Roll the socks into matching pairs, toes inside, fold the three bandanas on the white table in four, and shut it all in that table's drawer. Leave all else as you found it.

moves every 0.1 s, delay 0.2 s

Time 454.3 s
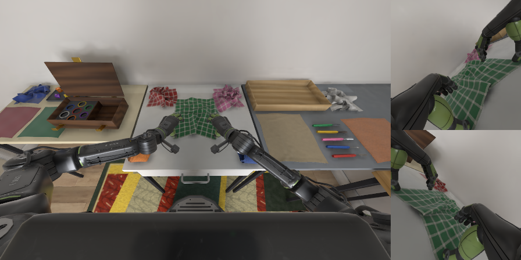C555 R524635350481589542462454580069t516506624i521589625m504589625r487590622l472590609e601612263 L480635349520588543463547420071t516497624i521411626m503411625r488411622l472408608e393588281 E500555

R514503469 L486502469499500501500t499502500
R510503470 L490502471498500501500t499501500
R505503473499500500500 L495502473t499500500
R502503476498500499500 L498502476
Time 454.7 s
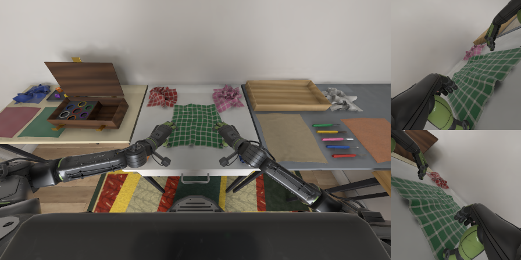C555 R531635337481590540462456581068t516506624i521589625m504589625r487590622l472590609e609608252 L473635336519589541463545419071t515497624i521411626m503411625r488411622l472408608e386586271 E500555

R501503479 L499502480499500500500t500499500
R500503481t499498500 L500502483
R500503485499500500500 L500502486
R500503487 L500502488499500501500
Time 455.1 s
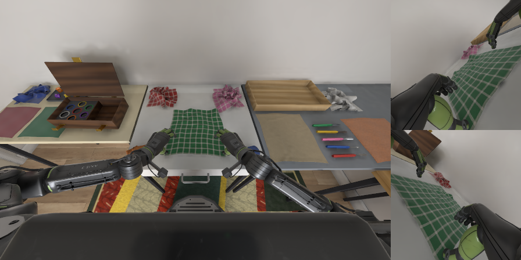C555 R532636327482590539461457582068t516506624i521589625m504589625r487590622l472590609e612607244 L472636327518590540463544418070t515496624i521411626m503411625r488411622l472408608e383585266 E500555

R500503489t500497500 L500502490
R500503491 L501502491t500500501
hold
Rt501496500
